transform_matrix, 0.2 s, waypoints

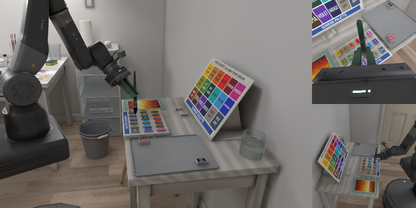R 452 -103 940, 43 -59 -68, -81 -58 0, 13. Base. Camera 2 -936 1292, 51 77 -39, 83 -55 2
matrix: 0.395 -0.813 0.428 0.452 -0.557 -0.582 -0.592 -0.103 0.731 -0.004 -0.683 0.940; gripper: 0.013
base: 0.000 0.000 0.000

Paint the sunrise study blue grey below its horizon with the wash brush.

matrix: 0.479 -0.711 0.515 0.480 -0.487 -0.703 -0.518 -0.056 0.731 -0.002 -0.683 0.940; gripper: 0.007
